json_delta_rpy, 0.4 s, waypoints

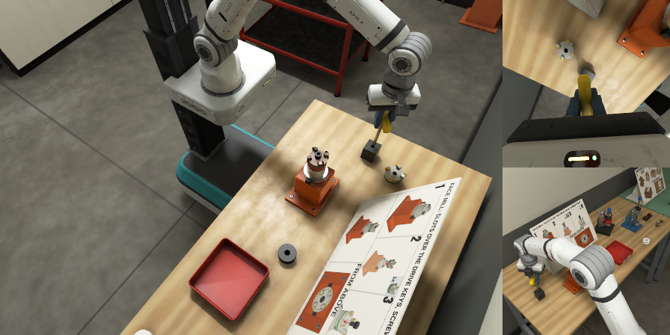R 635 6 156, 0 1 -100, -82 -57 0, 17. Base. Camera 743 -632 864, -37 39 -84, 80 60 -8

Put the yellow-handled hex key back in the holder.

{"arm": {"position": {"x": -0.3, "y": -1.2, "z": -3.2}, "rotation": {"roll": -0.4, "pitch": 0.0, "yaw": 0.3}, "grip": 0.00}}
